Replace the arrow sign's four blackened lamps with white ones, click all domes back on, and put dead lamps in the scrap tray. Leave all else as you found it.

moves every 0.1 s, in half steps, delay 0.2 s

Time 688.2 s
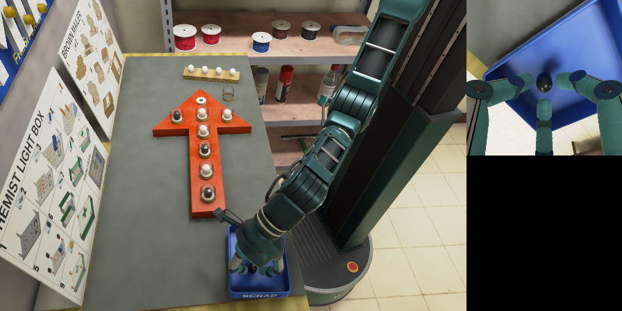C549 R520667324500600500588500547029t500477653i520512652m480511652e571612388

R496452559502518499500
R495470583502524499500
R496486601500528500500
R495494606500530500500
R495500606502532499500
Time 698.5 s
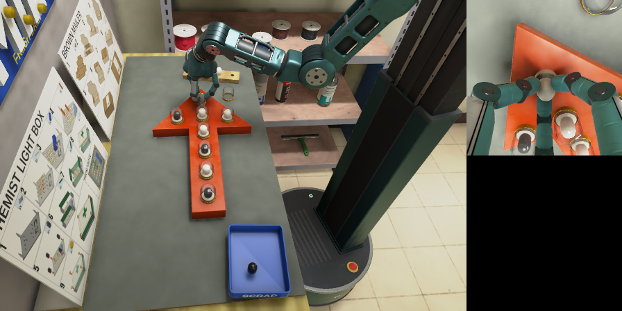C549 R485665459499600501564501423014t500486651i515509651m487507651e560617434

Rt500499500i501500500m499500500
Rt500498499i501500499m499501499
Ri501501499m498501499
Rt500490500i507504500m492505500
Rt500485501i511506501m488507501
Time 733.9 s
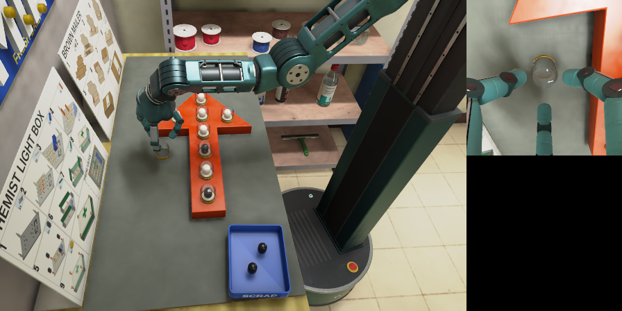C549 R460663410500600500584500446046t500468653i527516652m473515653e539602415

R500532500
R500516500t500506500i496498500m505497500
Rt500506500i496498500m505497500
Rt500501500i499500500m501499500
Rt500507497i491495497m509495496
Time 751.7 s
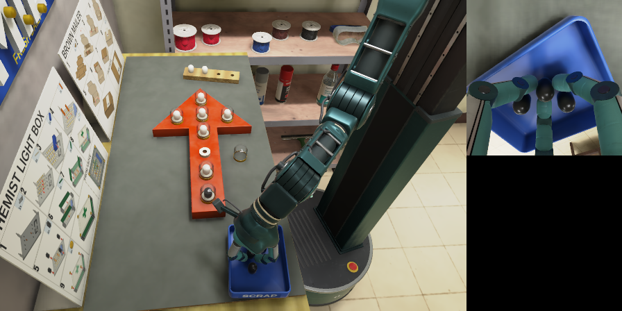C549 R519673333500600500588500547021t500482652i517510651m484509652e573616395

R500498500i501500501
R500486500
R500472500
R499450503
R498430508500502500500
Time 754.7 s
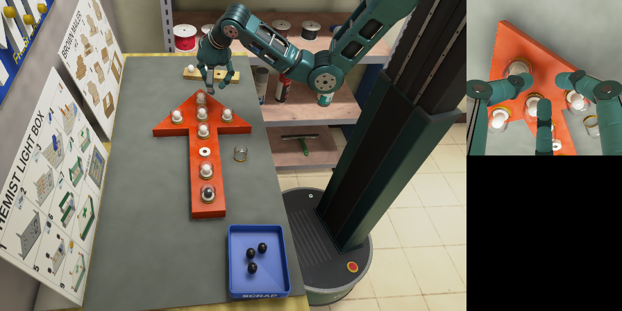C549 R494653461500600500572500430030t500477652i520512653m480511653e568620434

R478500610502530499500
R479502607503530501500
R479506604501530502500
R482516593501526502500
R485524575503520501500
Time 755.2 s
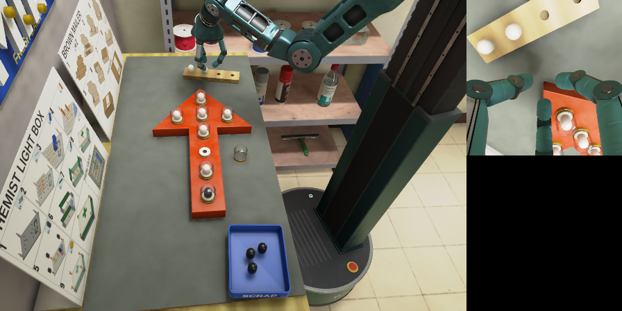C549 R489654491500600500548499412030t500477652i520512653m480511653e556613446

R491528543503512501500
R497526518501506502500
R499516503
hold
R499502498502500499500
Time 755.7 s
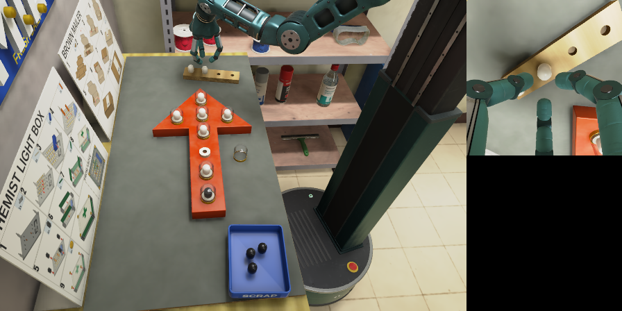C549 R486660505500600499536500407030t500477652i520512653m480511653e549606455

hold
hold
R500508500
R501520497
R501532497
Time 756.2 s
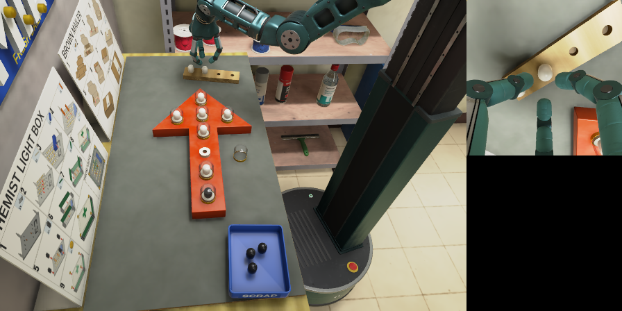C549 R486661505500600500536500407030t500477652i520512653m480511653e549606455

R500540500t500503500i497498500m503498500
R500536500t500505500i495497500m505497500
R500524500t500505500
R500512500t500505500i495497500m505497500
Rt500505500i495497500m505497500
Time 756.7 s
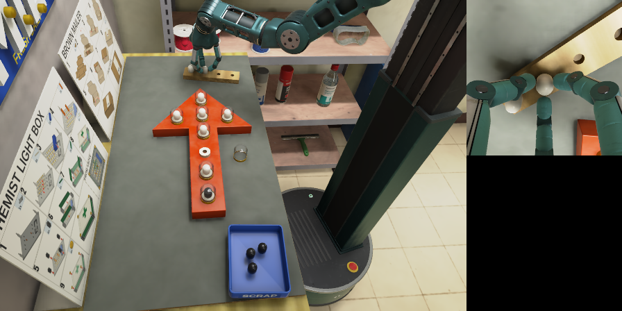C549 R486670505500600500536500407022t500481652i517510653m483510653e549606455

Rt500501500i498499499m502499499
Rt500509496i488493493m512493493
Rt500517490i477487484m522487484
Rt500523486i471483479m528484479
hold
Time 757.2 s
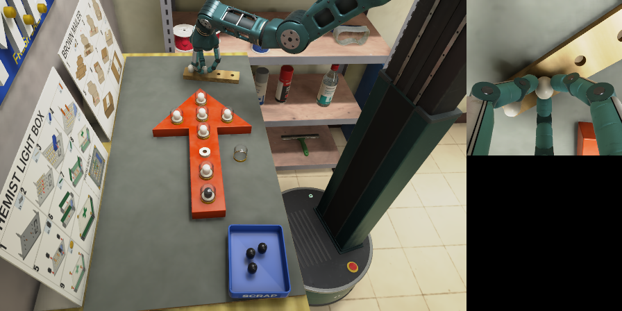C549 R486670505500600500536500407016t500484653i514508653m486508652e549605455

Rt500516491i479488486m521488486
Rt500515492i480488487m519489488
R500488500
R500474500
R501454497
R500438493498498501500
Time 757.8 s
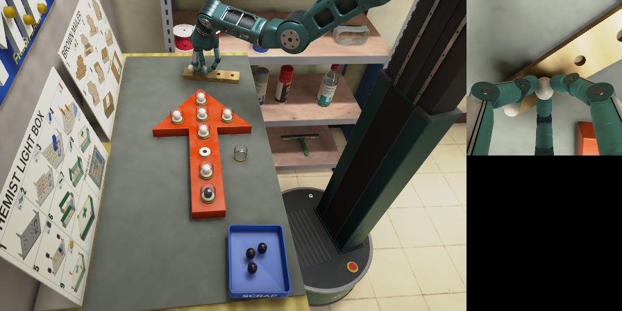C549 R486669505500600500536500407015t500484652i514508652m487508652e549606455

R501430478500492500500
R503434458500486500500t500517491i477487485m522487486
R503452432499478498500t500520489i475485482m525486483
R503472414499470498500t500522488i472484480m527485481
R504488404500466500500
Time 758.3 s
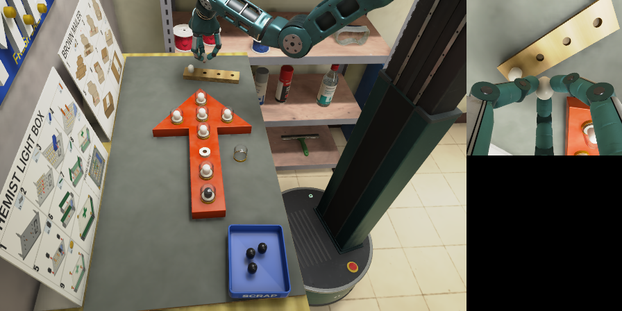C549 R486653500499600500541501409015t500484652i514508652m487508652e551608453

R505498401500466500500t500521487
R506502398499466498500
R504500399497466499500
R505500401497466499500
R504502399499466498500t500519490i475485483m524486484
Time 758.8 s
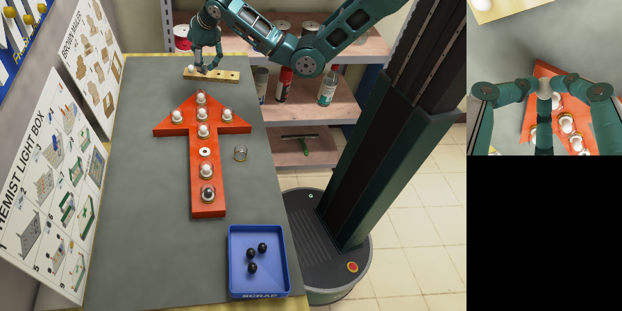C549 R487650474500600501567501426014t500485651i514508652m487508652e558615441

R504500399500466500500t500517491i478487485m522488486
R506500398498466501500t500515492i480488487m519489488
R506500398497466499500t500516492i479487486m521488487
R504500399499466498500
R505500401500466500500t500517491i477487485m522487486
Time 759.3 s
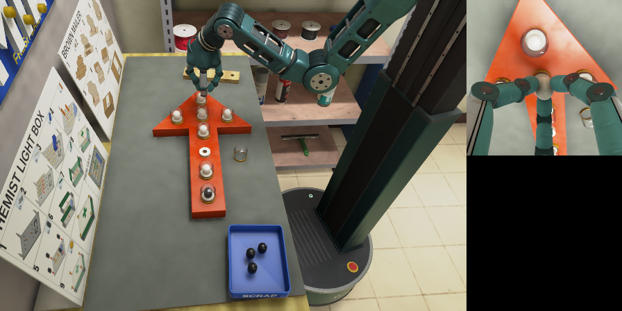C549 R489650446500600501587501451015t500484651i514508652m487508652e564619431

R505500401498466501500
R504504399497466499500t500518490i476486484m523487485
R504510404499466498500
R503522421500472500500t500520489i475485482m524486483
R502530442498480501500t500521488i474484481m526485482
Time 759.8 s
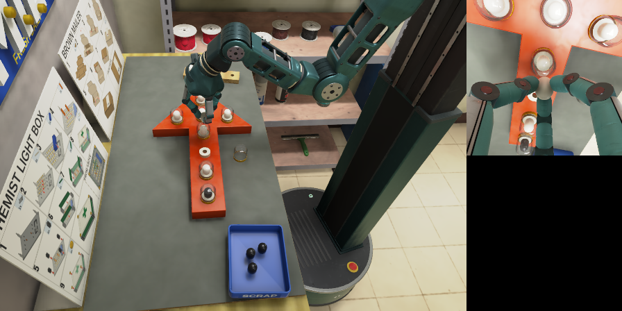C549 R490650418500600500598500482015t500484652i514508652m487508652e567620423

R502532468497490499500i473484480m527485481
R501526490498496501500i473484480
R502514499i473484480
R500504500
hold
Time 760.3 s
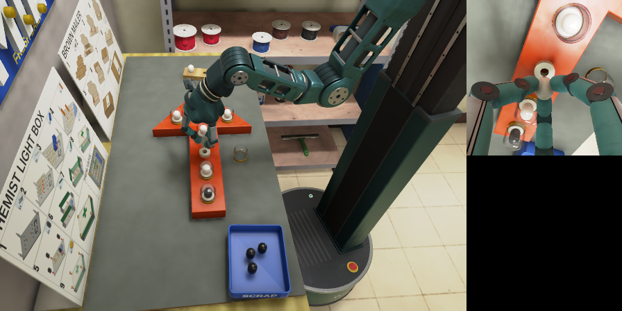C549 R490657405500600500600500499015t500484652i514508652m487508652e569621420

hold
R500510500
R500520500
R501520502
R500516500
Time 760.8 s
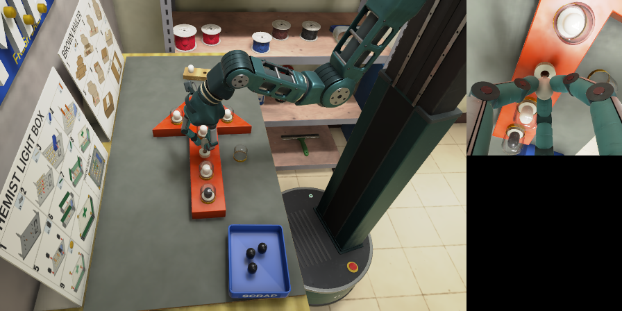C549 R490659405500600500600500499015t500484652i514508652m487508652e569621420

R500514500
R500512500
hold
R500502500
hold
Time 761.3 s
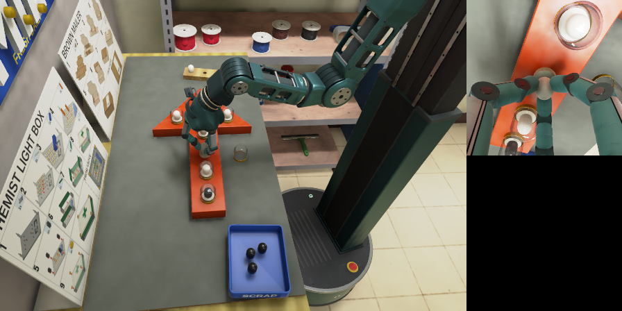C549 R490663405500600500600500499015t500484652i514508652m487508652e570621421

hold
R500506500t500523486i471483478m528484479
R500512500
R500516500i471482478
R500520500
R500526500
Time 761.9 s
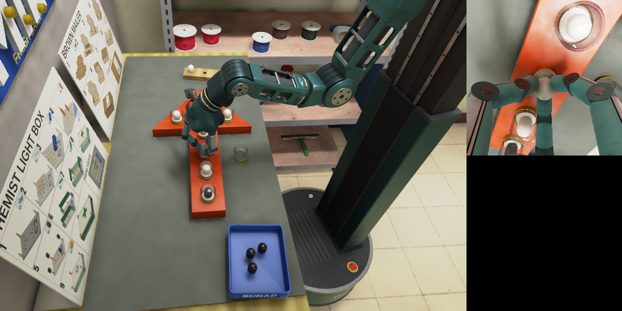C549 R490664405499600500600501499014t500485651i514508652m487508652e571621421

R500532500
R500530500t500522487m529483478
R500530500
hold
hold
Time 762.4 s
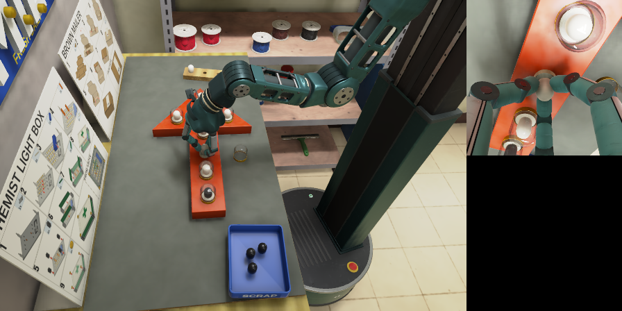C549 R490665405498600500600502499014t500485651i514508651m487507651e571621421

R500514500t500512494i484491491m516491491
R500502500t500500501i499500500m501500500
R500500500t500499500i501500500m499500500
Ri501500500m499500500
Rt500498499i501500499m499500499
Rt500498499i501501499m499501499
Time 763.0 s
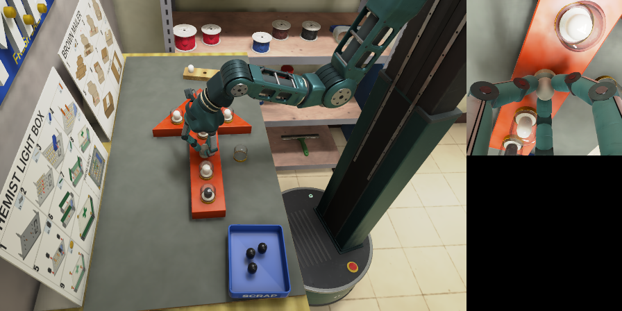C549 R490664405500600500600500499018t500483652i516509652m485509652e571621421

Rt500490500i508505500m491505500
Rt500484501i511506501m488507501
Rt500489501
Rt500495501
hold
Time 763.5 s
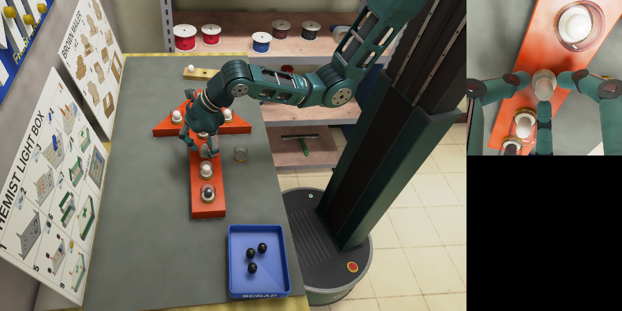C549 R490665405500600500600500499040t500470652i524514652m476514652e571621421

R500494500
R500484500
R500472500
R506462501
R524460504
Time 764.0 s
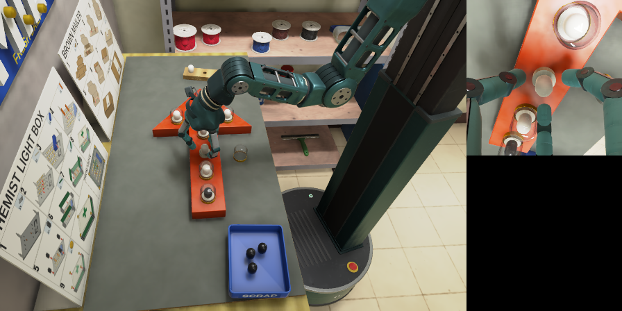C549 R491662405500600500600500498047t500468652i527516652m473516652e571621421

R546468510
R568482515
R586494518
R584508519
R570522515
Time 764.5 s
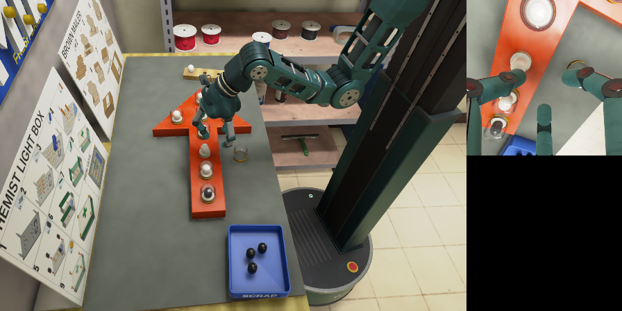C549 R502654407499600500600501499047t500468652i527516652m473516652e577623422

R546528510
R522528505
R506520501
hold
R500502500
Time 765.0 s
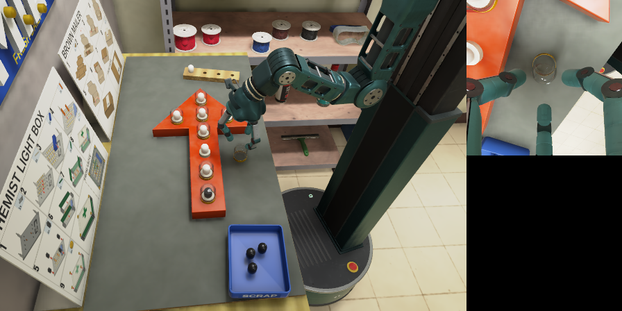C549 R516660410499600500600501499047t500468652i527516652m473516652e593625427

hold
hold
R500512500
R499526498
R499542498
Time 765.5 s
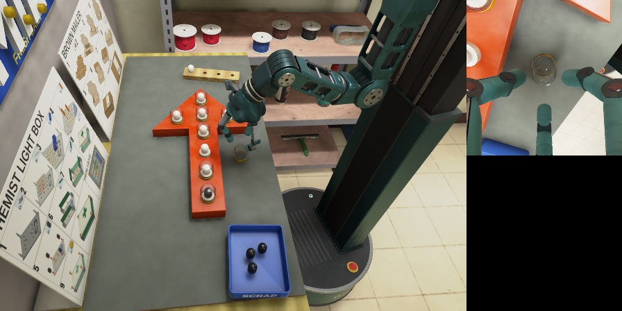C549 R516661410499600500600501499047t500468652i527516652m473516652e594625427

R500554500t500503500i498499500m502499500
R501548502t500505500i496498500m504498500
R501532502500500500500t500505500
R500516500t500505500i496498500m504498500
Rt500505500i496498500m504498500
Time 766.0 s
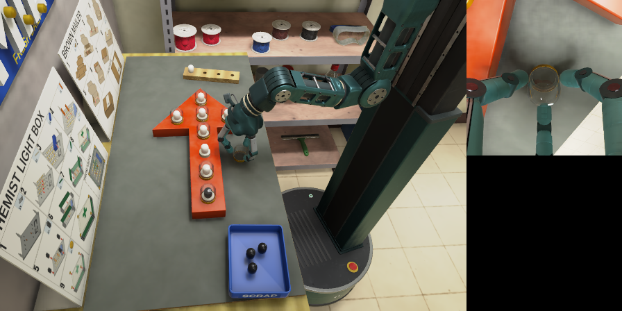C549 R516672410500600500600500499041t500472652i525514652m475515652e596626428

Rt500505500i496498500m504498500
Rt500503498i495497498m504497498
Rt500509496i487493494m513493494
Rt500516492i480488489m520488489
Rt500517493i479488489m521488489
Rt500516493
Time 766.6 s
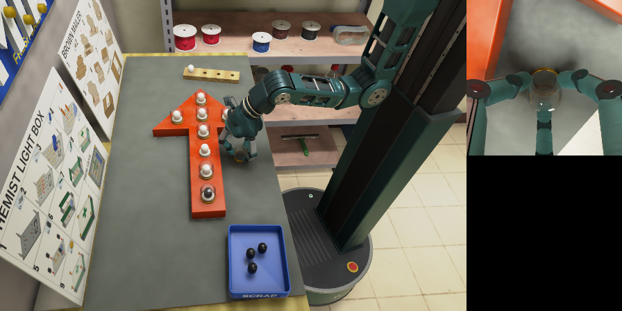C549 R516674410500600500600500499034t500475652i522513652m478513652e597626428

R500496500
R500486500
R500474500
R497452499
R494432499
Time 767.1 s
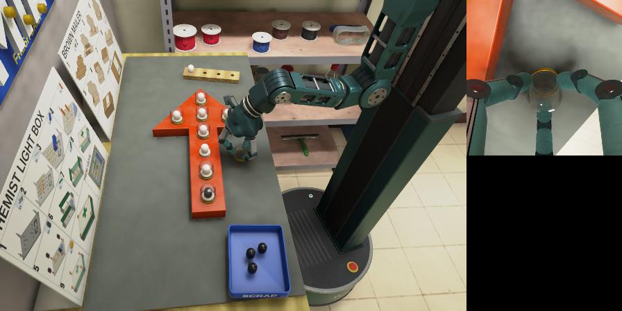C549 R516672410500600500600500499032t500476652i521512652m478512652e596626428

R479424496
R460428492
R435448486
R419472482
R417492483
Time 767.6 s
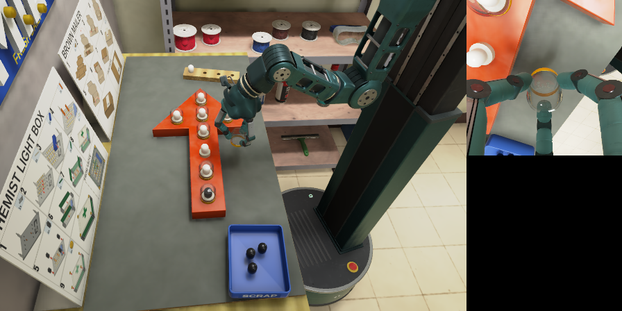C549 R511655409499600500600501499032t500476652i521512652m478512652e587625425

R426504487
R450512491
R472514493
hold
R499502498
